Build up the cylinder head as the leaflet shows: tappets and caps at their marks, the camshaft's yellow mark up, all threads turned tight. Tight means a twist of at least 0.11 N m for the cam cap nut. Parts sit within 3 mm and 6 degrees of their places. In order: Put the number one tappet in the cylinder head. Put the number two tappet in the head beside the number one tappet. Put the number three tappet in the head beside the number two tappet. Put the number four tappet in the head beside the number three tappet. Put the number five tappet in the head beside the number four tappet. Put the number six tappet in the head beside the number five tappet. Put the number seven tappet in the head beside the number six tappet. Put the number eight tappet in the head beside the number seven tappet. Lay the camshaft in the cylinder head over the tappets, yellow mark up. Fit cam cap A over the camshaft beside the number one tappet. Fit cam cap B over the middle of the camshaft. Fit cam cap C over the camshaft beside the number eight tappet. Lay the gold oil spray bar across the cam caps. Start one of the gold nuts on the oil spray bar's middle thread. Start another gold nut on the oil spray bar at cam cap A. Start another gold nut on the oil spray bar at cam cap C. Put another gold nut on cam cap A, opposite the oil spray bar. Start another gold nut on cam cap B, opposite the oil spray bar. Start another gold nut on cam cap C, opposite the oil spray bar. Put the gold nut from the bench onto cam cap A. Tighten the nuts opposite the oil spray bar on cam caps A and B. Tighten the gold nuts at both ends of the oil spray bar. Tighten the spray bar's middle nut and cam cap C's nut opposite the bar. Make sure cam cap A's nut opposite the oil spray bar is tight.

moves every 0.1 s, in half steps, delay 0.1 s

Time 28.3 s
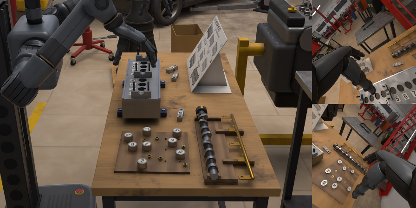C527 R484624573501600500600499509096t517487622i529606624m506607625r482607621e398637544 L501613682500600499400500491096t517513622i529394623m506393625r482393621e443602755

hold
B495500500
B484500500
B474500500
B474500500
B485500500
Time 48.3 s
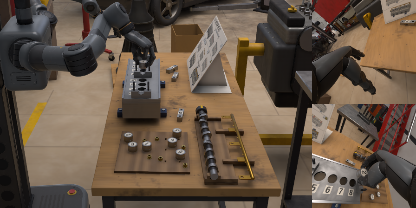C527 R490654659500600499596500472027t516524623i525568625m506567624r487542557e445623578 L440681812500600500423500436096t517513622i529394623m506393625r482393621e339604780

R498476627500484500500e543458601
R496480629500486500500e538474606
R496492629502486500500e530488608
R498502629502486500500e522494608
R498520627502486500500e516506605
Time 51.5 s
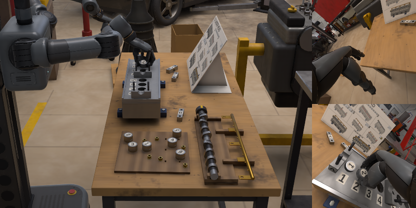C527 R489684722501600501600499498031t516521624i525568625m506568624r486543557e456631630 L440681812500600500423500437096t517513622i529394623m506393625r482393621e339604780

Rt501493500i501511500m500507500r500499504
Rt501492500i501512500m500507500r500499505
Ri501510500r500499505
Rt501496500i501507500r500499505
R500484498r500499504
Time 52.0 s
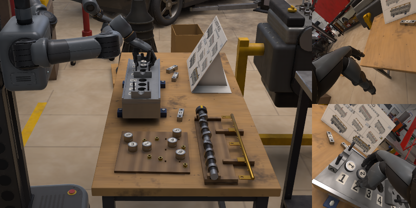C527 R489684722501600500600499498047t517514624i526579625m506576624r487542562e456631630 L440681812500600500423500437096t517513622i529394623m506393625r482393621e339604780

R501458496500502500500i500502500r500499504
R499434478500508500500t500502500i500497500
R498426451500514500500t499503500i500495500e501462465
R498430419500520500500t499503500e502462438
R496442393500524502500e500472420
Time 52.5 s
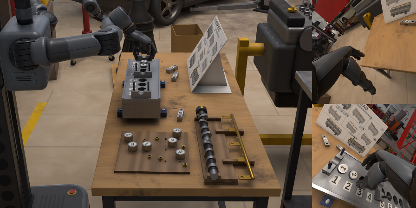C527 R489670714501600501600499491046t517515624i526579625m506577624r487540567e457624622 L440681813500600500423500437096t517513622i529394623m506393625r482393621e339604780

R498456380498526502500e496482409
R497468374498528500500t500501500e485466405
R494478373498532500500e472446404
R494484373498534500500e463446410
R494490371498534502500e455454411
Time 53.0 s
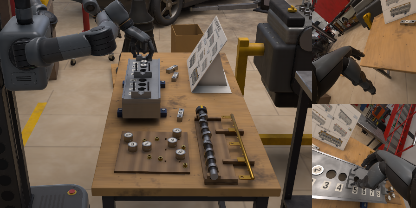C527 R487660682501600501594500465044t517516624i526577625m506577624r487540567e451613596 L440681812500600500423500437096t517513622i529394623m506393625r482393621e339604780

R496496370498536502500e449464412
R496500370498536502500e448482417
R496506370498536502500e449500421
R496510370498538500500e445506421
R494514371498538500500e440508427
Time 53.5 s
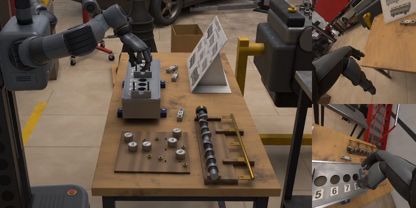C527 R486660647500600501577501436044t517516624i526577625m506577624r487540567e436610573 L440681812500600500423500437096t517513622i529394623m506393625r482393621e339604780

R494520371496536503500e438510435
R494524373498536502500e435514440
R495530376498534500500e431512445
R495538378498532500500
R496546382498532500500
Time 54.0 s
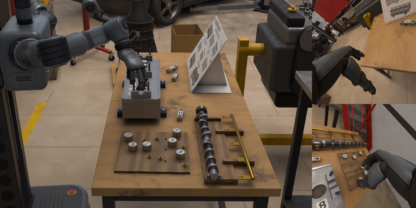C527 R484666612500600500552501414044t517516624i526577625m506577624r487540567e418613557 L440681812500600500423500437096t517513622i529394623m506393625r482393621e339604780

R495554387498532500500
R495566397498528500500
R496576409500524500500
R496578433500520498500
R497574456498516498500
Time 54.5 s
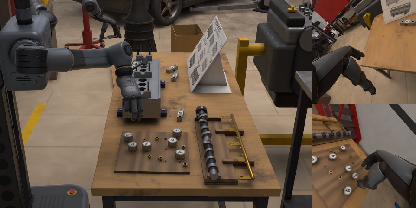C527 R482684584499600500527501404044t517516624i526577625m506577624r487540567e407617550 L440681812500600500423500437096t517513622i529394623m506393625r482393621e339604780

R497564476498512500500
R498550490500510500500
R500530498
hold
R500500500
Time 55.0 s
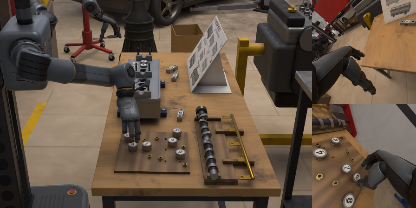C527 R482697579500600500519500402044t517516624i526577625m506577624r487540567e409620551 L440681812500600500423500437096t517513622i529394623m506393625r482393621e339604780

hold
R500500500
R498510500
R494524501
R494534501
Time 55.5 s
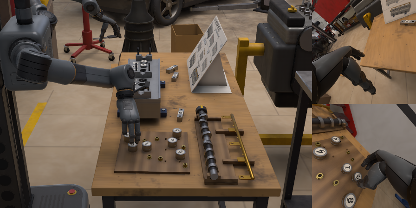C527 R482700579500600500519500402044t517516624i526577625m506577624r487540567e410621551 L440681812500600500423500437096t517513622i529394623m506393625r482393621e339604780

R496538501
R500532500500500498500
R500524500
R500512500
R500504500
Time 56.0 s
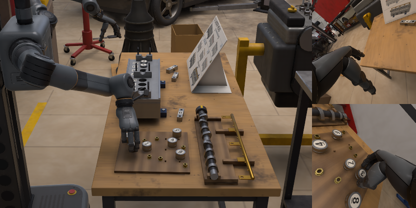C527 R481707579500600499519499402044t517516624i526577625m506577624r487540567e412624551 L440681812500600500423500437096t517513622i529394623m506393625r482393621e339604780

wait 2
R500502500t500504500i500496500m500496500
Rt500510500i499490500m500491500
R498502500t500512500i499488500m500489500
R498504500t500502500i500498500m500499500
R500502500t501504499i500499499m500500499r500500499
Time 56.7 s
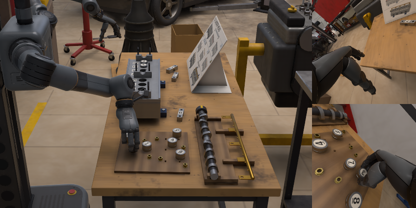C527 R481708579501600499519499402029t516523624i526570625m506568625r487540567e412624551 L440681812500600500423500437096t517513622i529394623m506393625r482393621e339604780

Rt501510497i500496498m500498498r500500497
Rt501515496i499493498m500494498
R500500500t501513497i499492499r500500497
R500496500t501508499i499493499m500496500r500500497
R500474500r500500497
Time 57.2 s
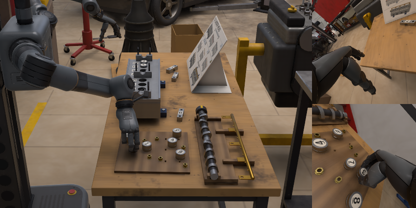C527 R481708579500600499519499402027t516526623i526570625m506569624r487541563e412624551 L440681812500600500423500437096t517513622i529394623m506393625r482393621e339604780

R500448502m500496499r500500497
R500422510500494500500r500500497
R501406522500486500500t501510498
R503398544500480500500t502512497m500496499r500501498
R506400568500476502500t502513496i499492498m500495498r500501498
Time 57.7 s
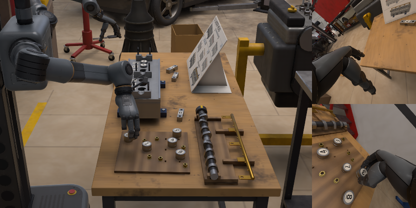C527 R481690583501600500526500403028t516525624i526570625m506568624r487541559e407618550 L440681812500600500423500437096t517513622i529394623m506393625r482393621e339604780

R506408587500472502500t502514496e526476517
R506418597500470500500r500501499
R505428605500468500500
R507438611500468500500
R507448615500466500500
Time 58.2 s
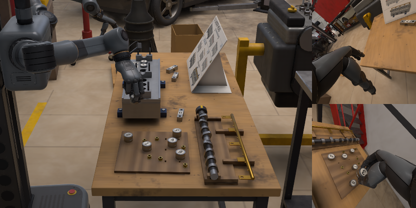C527 R483667608501600500551500414027t517525623i526570625m506568624r487542557e419613557 L440681812500600500423500437096t517513622i529394623m506393625r482393621e339604780

R508454619500466500500
R507460621502464502500e565482558
R507466623502464502500e560478565
R507474625502464500500e560484571
R505480625502464500500e556488574
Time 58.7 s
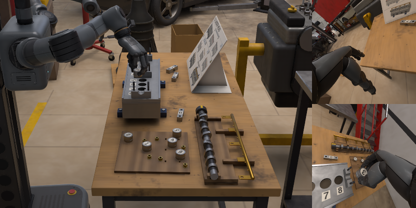C527 R485655642500600500577500436027t517525623i526570625m506568624r486542557e437609574 L440681812500600500423500436096t517513622i529394623m506393625r482393621e339604779

R505486625502462500500
R507492625502464500500
R508500627502466500500
R508510627502466498500e537504588
R507524623502468498500e530508588
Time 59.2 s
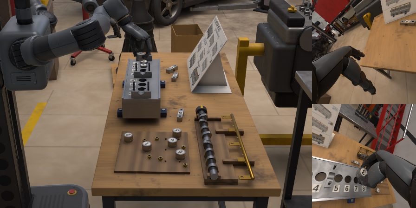C527 R487653677499600500594500465027t517525623i526570625m506568624r486542557e450608597 L440681812500600500423500437096t517513622i529394623m506393625r482393621e339604780

R506536619502470500500e526518585
R506552607502472500500e520526578
R507566593504474499500e516532566
R505574566504480499500
R504572540502484500500
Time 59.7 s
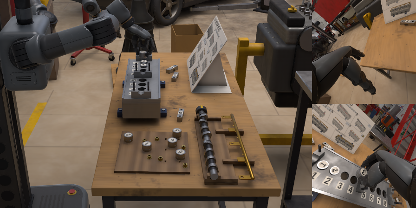C527 R489666706500600500600500491027t517525623i526570625m506568624r486542557e455615618 L440681812500600500423500436096t517513622i529394623m506393625r482393621e339604780

R502562518502488500500
R501548506502492498500
R500528500
R500508500502500500500
hold
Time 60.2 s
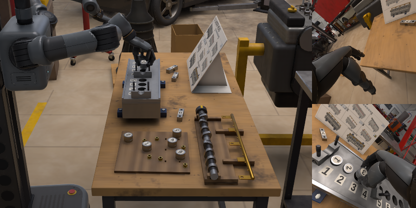C527 R489679710500600500600500499027t517525623i526570625m506568624r486542557e456621619 L440681812500600500423500437096t517513622i529394623m506393625r482393621e339604780

R502500498
hold
R500500498
hold
hold
R500498498
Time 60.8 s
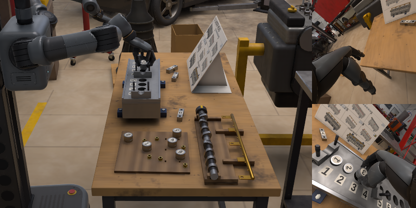C527 R489679710500600500600500499027t517525623i526570625m506568624r486542557e456621619 L440681812500600500423500437096t517513622i529394623m506393625r482393621e339604780

Rt501513497
hold
hold
R498506498
R498512498502500500500
R498516498
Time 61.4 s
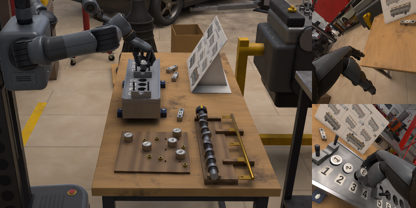C527 R489680710500600501600500499027t516525623i526570625m506568624r486542557e456621618 L440681812500600500423500437096t517513622i529394623m506393625r482393621e339604780

R500516498
R500514500
R500512500
R500508500
hold
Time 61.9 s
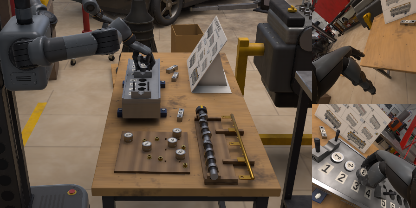C527 R489684710501600501600499499027t516525623i526569624m506568624r486542557e457623618 L440681812500600500423500437096t517513622i529394623m506393625r482393621e339604780

hold
R500504500t501507499i500496499m500497499
Rt500501500i500499500m500499500
Rt500499500i500501500m500501500
R500506500t500498500i500502500m500502500
Rt500498500i500503500m500502500
Rt500497500i500503500m500503500
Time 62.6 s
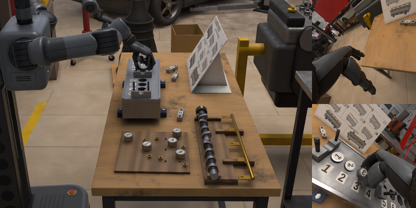C527 R489684710501600501600499499030t516523623i526571624m506570624r486542557e457623618 L440681812500600500423500437096t517513622i529394623m506393625r482393621e339604780

Rt500493500i501507500m500506500r500499504
Rt501491500i501508500r500499505
R500500500t501491501i501508501r500499505e498490502
R500480498t501493501m500502501r500499505
R503452493t500498501r500499505
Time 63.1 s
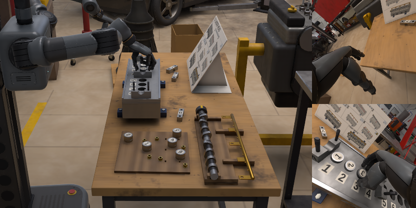C527 R489683710500600501600500499046t517515623i527579625m506576624r487541562e456622618 L440681812500600500423500437096t517513622i529394623m506393625r482393621e339604780

R507432474500502498500t500502500i500498500
R512424449500506498500t500503500i500497500
R520430418500508498500t500503500e485468429
R528442396500508498500i500498500e478470411
R530460386500508498500e472480404
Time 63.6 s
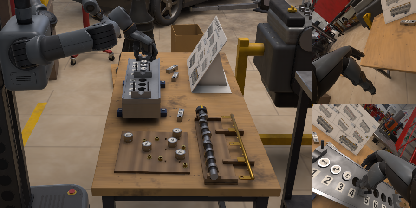C527 R492666696502600501600498494045t517516624i526578625m506577625r487540566e453614603 L440681812500600500423500437096t517513622i529394623m506393625r482393621e339604780

R528470380498510498500e466488403
R530480377498512498500e460496406
R530488379498512498500e455500411
R530494377498512498500e450502416
R530500377499512496500e445504421
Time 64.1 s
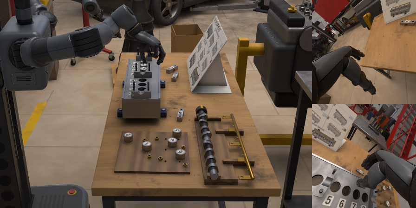C527 R500659663504600500599496484044t517517624i526577625m506577625r487540566e441612577 L440681812500600500423500437096t517513622i529394623m506393625r482393621e339604780

R530506377499512496500
R530512377497512496500
R530518377498512498500
R530524379498512498500
R529532382497512496500
